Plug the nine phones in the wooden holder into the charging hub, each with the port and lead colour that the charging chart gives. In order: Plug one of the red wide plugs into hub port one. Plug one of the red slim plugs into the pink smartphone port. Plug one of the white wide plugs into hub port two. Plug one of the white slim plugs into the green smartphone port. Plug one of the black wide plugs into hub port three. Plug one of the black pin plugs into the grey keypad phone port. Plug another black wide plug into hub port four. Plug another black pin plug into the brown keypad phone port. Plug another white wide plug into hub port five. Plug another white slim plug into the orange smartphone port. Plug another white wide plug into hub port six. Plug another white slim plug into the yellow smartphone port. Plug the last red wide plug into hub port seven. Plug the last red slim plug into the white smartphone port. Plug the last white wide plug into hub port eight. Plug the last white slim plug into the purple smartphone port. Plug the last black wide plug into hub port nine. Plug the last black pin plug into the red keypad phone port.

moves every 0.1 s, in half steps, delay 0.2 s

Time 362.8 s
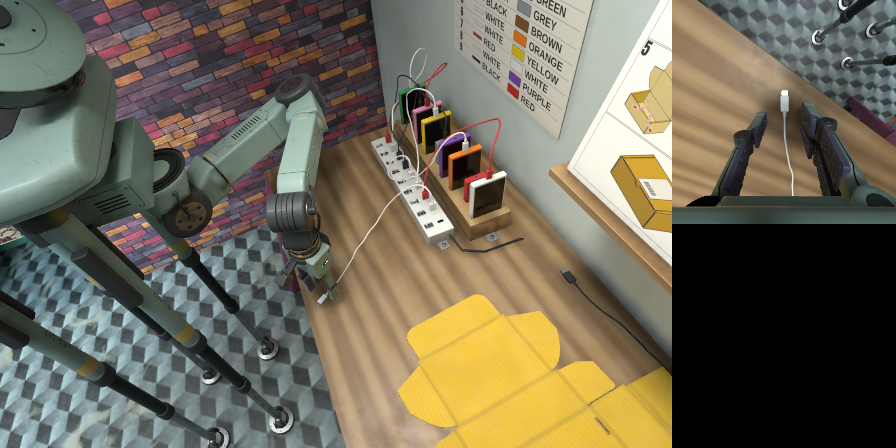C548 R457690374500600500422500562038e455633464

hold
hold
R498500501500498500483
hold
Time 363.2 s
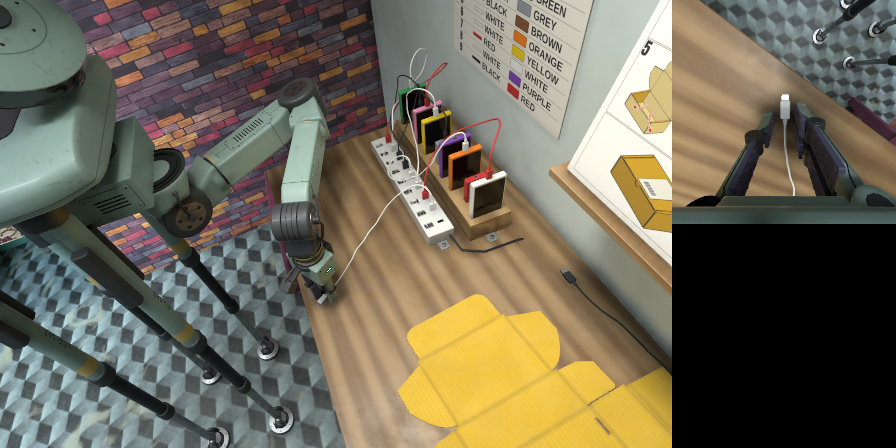C548 R457694373500600500422500562026e455634464

R501500502500500500500
hold
hold
hold
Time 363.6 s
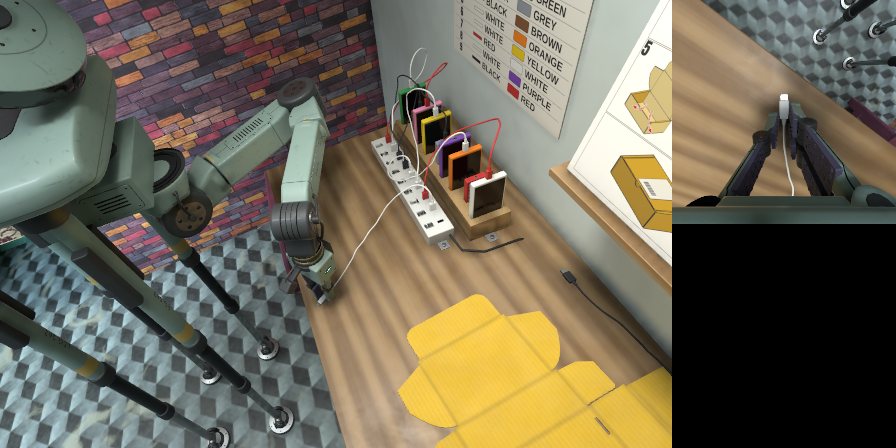C548 R457694374500600500421500562012e455634464

hold
hold
R500472500
R500442500
R500406500
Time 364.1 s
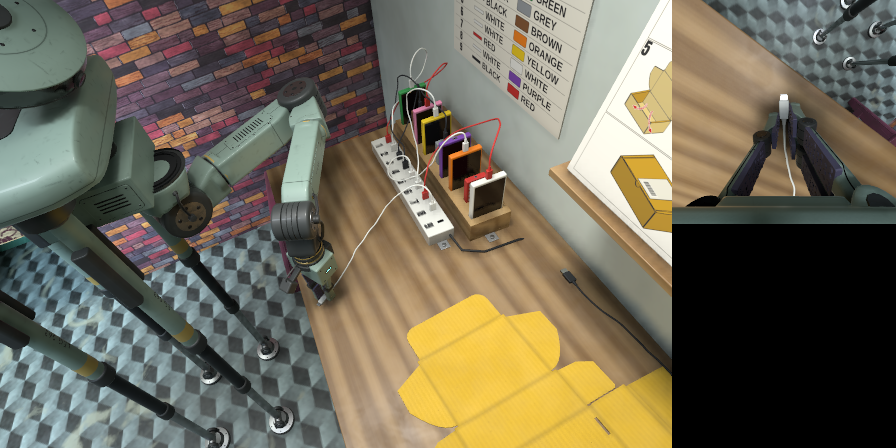C548 R457692374500600500421500562011e454633464

R504384502500494500500
R518384509500472500500
R532406520501446502500
R547446528501426502500
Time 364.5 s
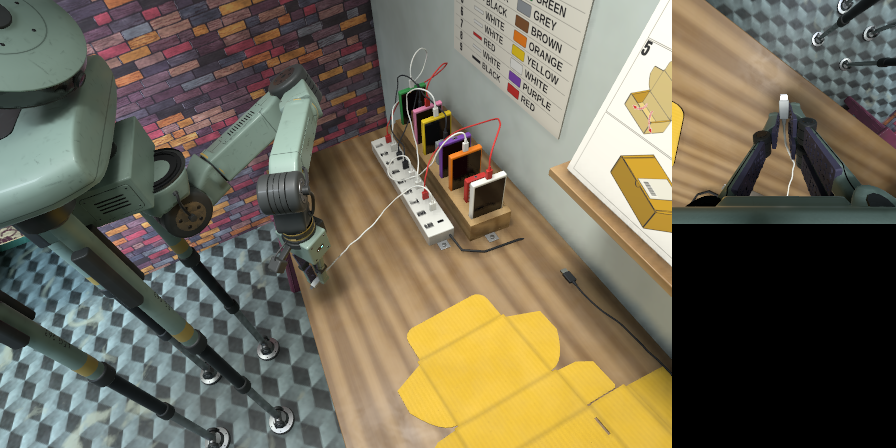C548 R458670374501600500417501555011e452622464

R555480534500414500500
R558500535500412500500
R558500535500410500500
R558500535502410499500
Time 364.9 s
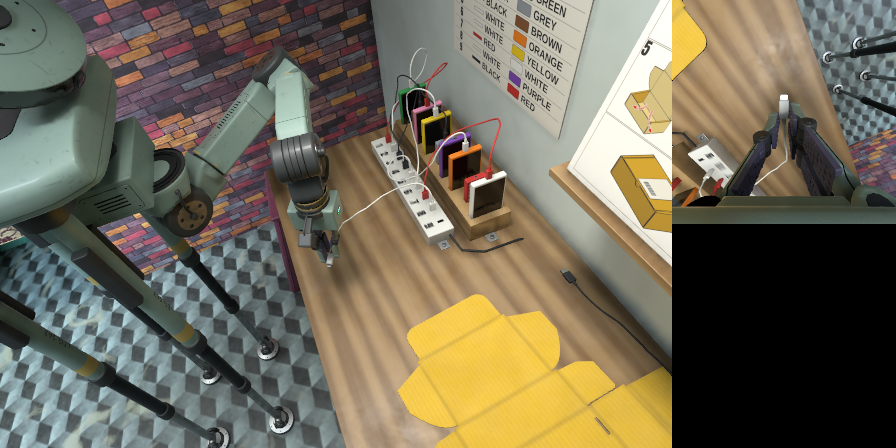C548 R469663381500600500400500500011e445613467

R557500536502410499500e488494508
R557500536500410497500e498514510
R557500536499410498500e497506505
R557500536502412499500e496494501
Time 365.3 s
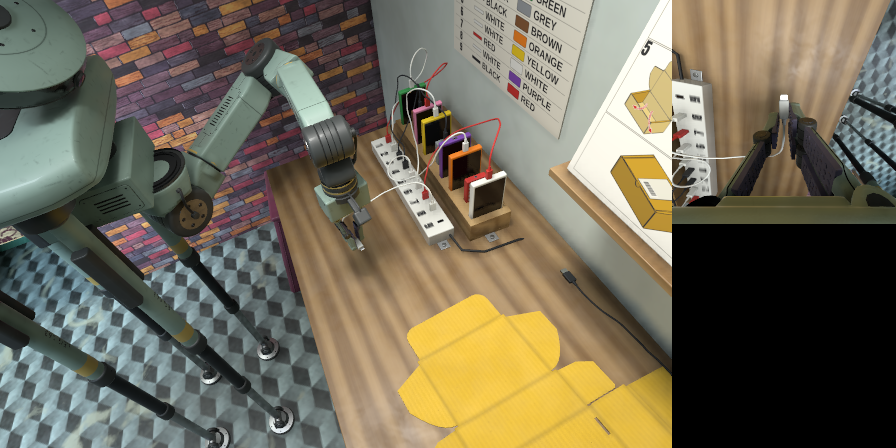C548 R481663388500600500421500439011e442612469

R555500534502412499500e503506500
R558500535502410499500e503500497
R557504533500410500500e500490494
R554520533500416497500e505502496
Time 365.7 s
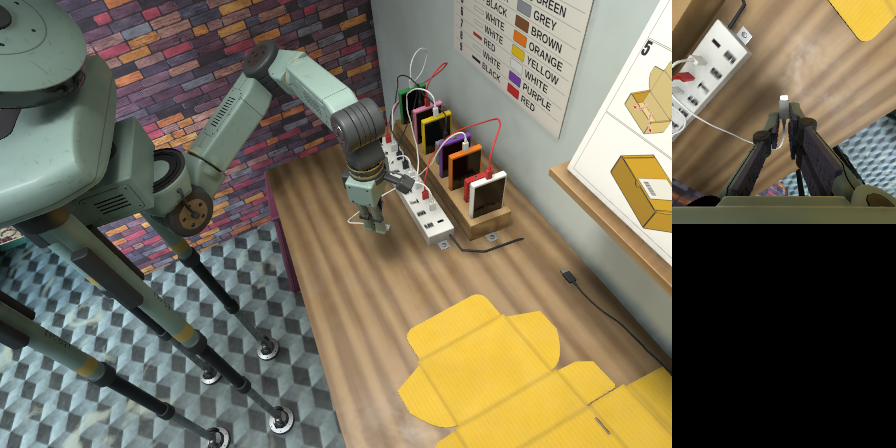C548 R494663395499600500475500403011e442612469

R549544530500424497500e514534504
R534578521502446499500e516550510
R516598510500474500500
R503590500
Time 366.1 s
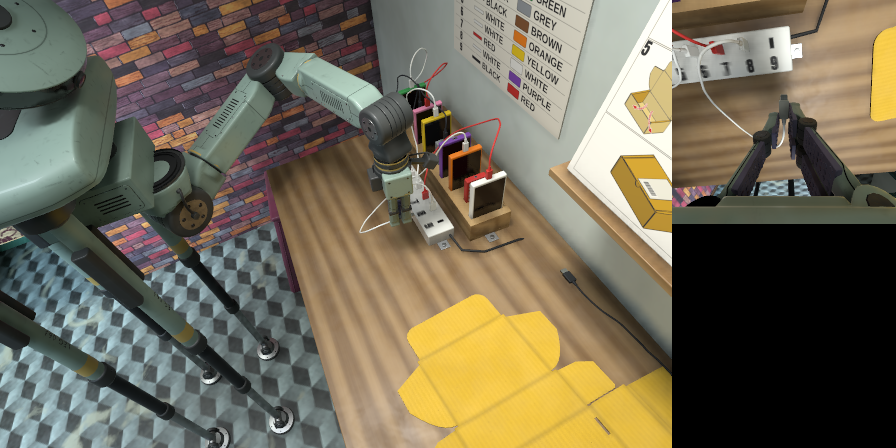C548 R503672401499600500527500404011e445617469

R500566500
R499534498
hold
hold
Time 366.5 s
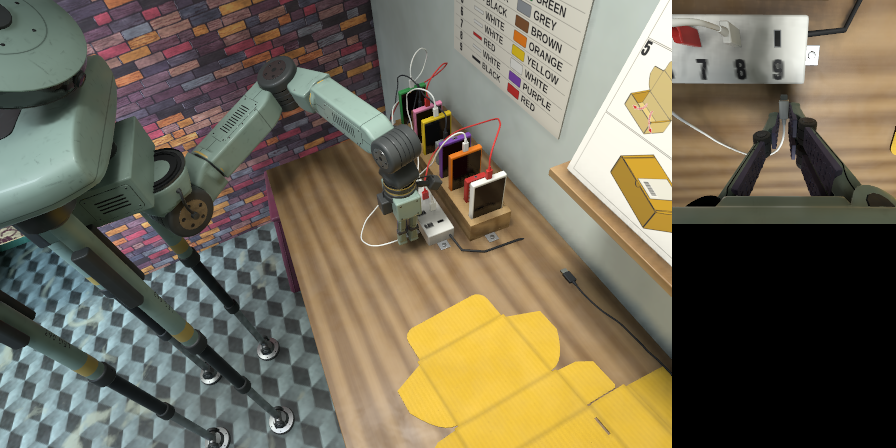C548 R504687401499600500530500405011e446623470

hold
R508502504
R516504507502498499500
R519502507
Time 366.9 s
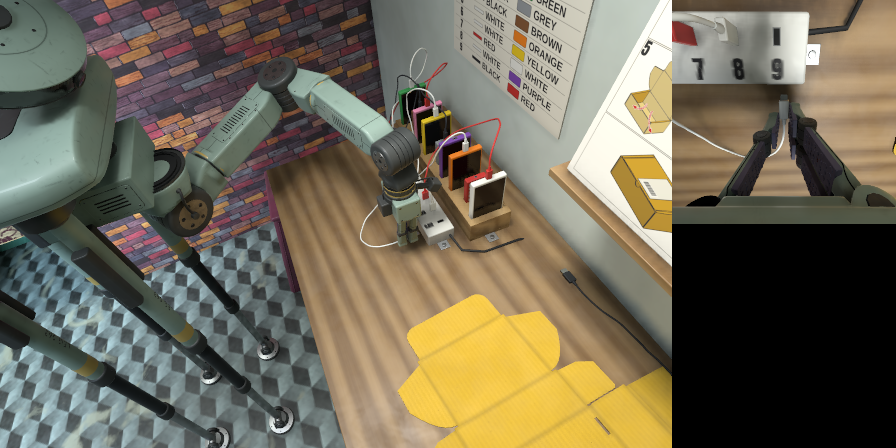C548 R504687401500600500530500405011e446623470

R515498505499500498500
R511490504499500498500
R513484502
R517480504
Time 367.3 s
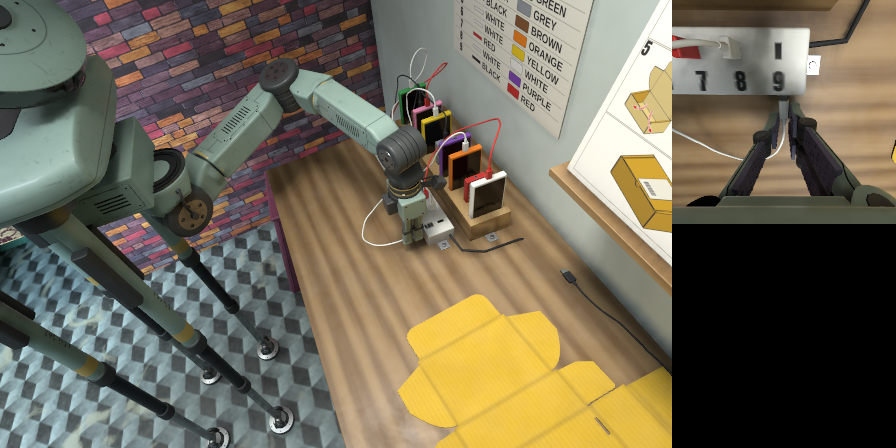C548 R507687402500600500530500405012e447624470

R518482506
R519486507
R521488509
R522492507
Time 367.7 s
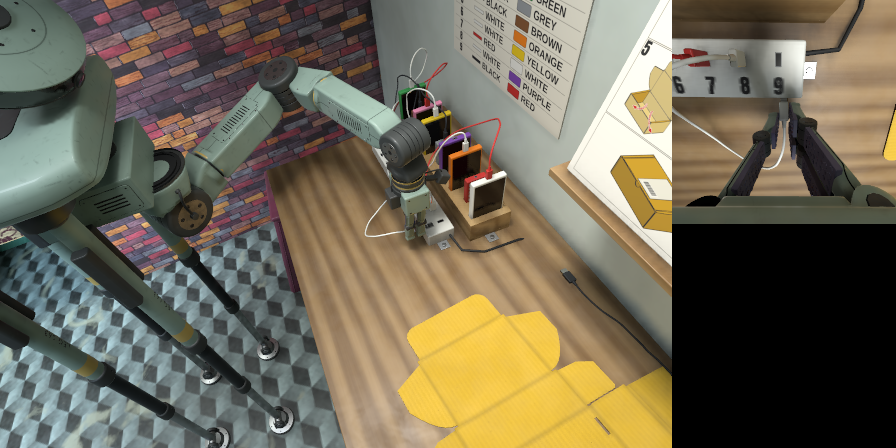C548 R509683403500600500531500405012e447622469

R519494507
R514498504
R504496502502500499490
R496480498502504499500
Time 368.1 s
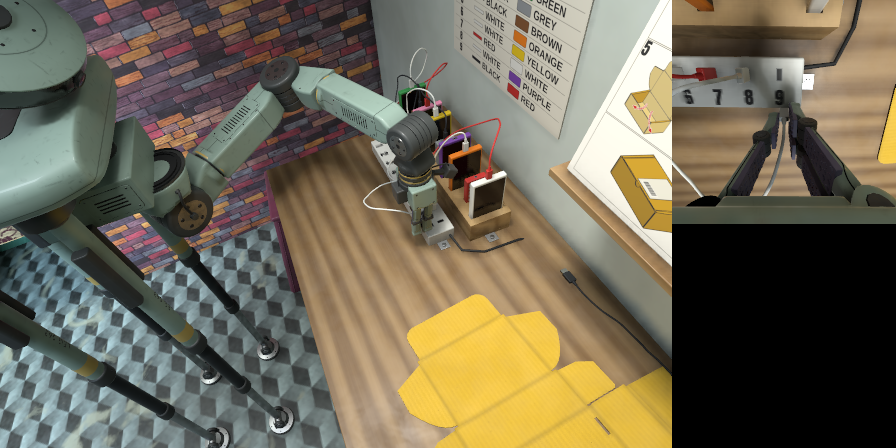C548 R513682404500600500531500405012e448622468

R489462496500512500500
R486444496500538500500
R489438496500564500500
R490430498500582500500
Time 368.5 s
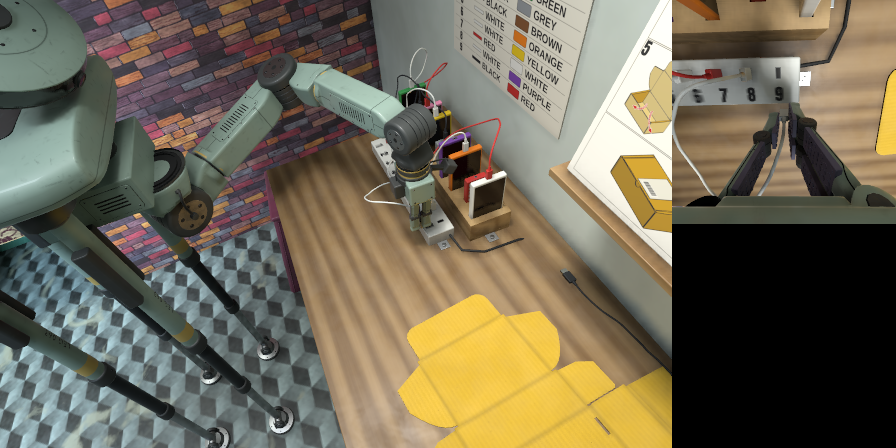C548 R511675404501600500519500402011e447619468

R489428496501588502500
R489424496501594502500
R490426495501594502500
R490428498501592502500
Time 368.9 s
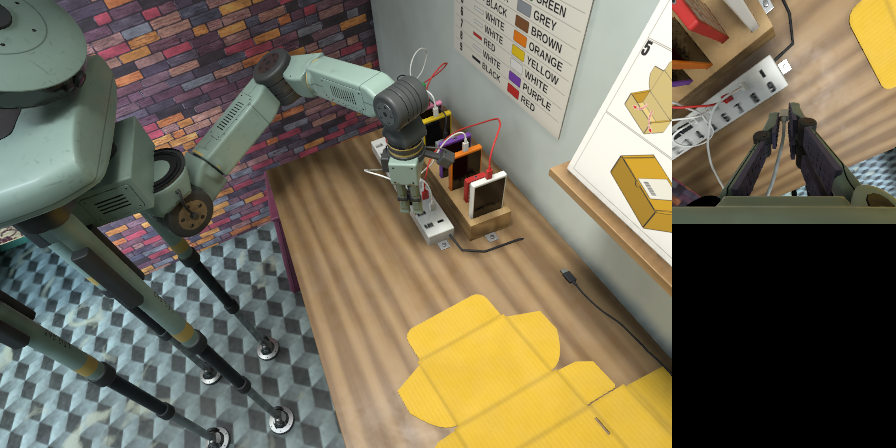C548 R509659403501600500457500410011e447616467

R490428506501592502500
R492432543501580502500e482480507
R492436583501566502500e460472524
R493452616503538500500
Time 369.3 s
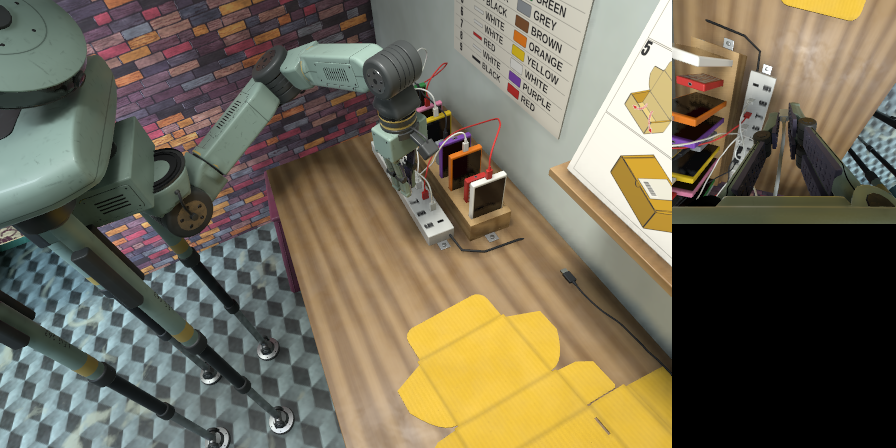C548 R507644406501600500411501454011e446613466

R498468633
R498478640504502502500e439478533
R500480639505500503500e446472523
R516476633
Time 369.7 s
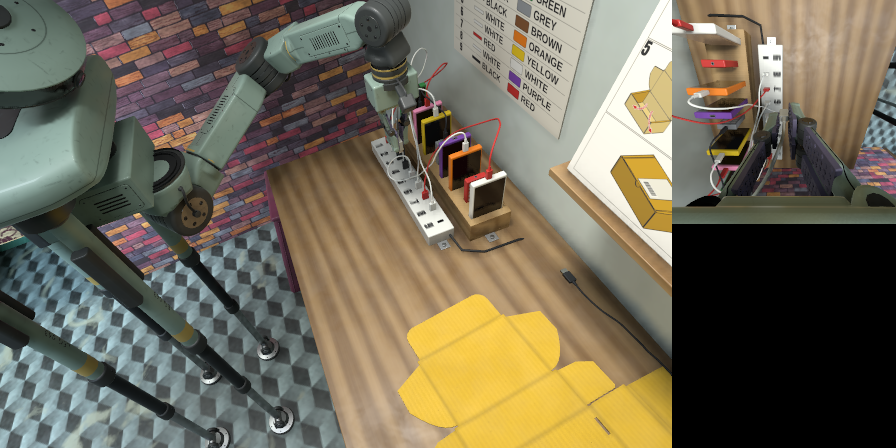C548 R506636432500600501405501469011e434609474

R542478611
R582482554503500500500
R613488488
R621504455
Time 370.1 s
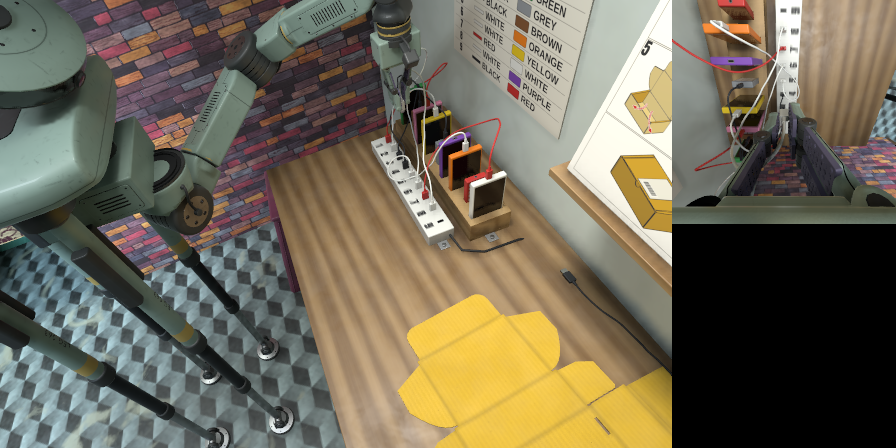C548 R515631454499600502405499469011e436607472

R612522452
R571546469
R533564483
R509566495
